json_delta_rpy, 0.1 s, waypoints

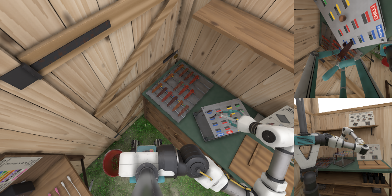R 271 -472 285, 56 15 -82, -62 73 -29, 44, tips 0 -19 200, -38 -22 122, -20 12 200. Base. Camera 48 -12 1033, 42 0 -91, -1 -100 -1

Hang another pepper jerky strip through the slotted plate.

{"arm": {"position": {"x": 0.9, "y": 0.4, "z": -11.5}, "grip": 0.17, "thumb": {"thumb_x": 0.0, "thumb_y": 1.6, "thumb_z": -0.6}, "index": {"index_x": 0.2, "index_y": 0.0, "index_z": -0.2}, "middle": {"middle_x": 2.7, "middle_y": -3.4, "middle_z": -0.9}}, "base": {"forward": 0.3, "left": -0.5, "turn_left": 0.1}}
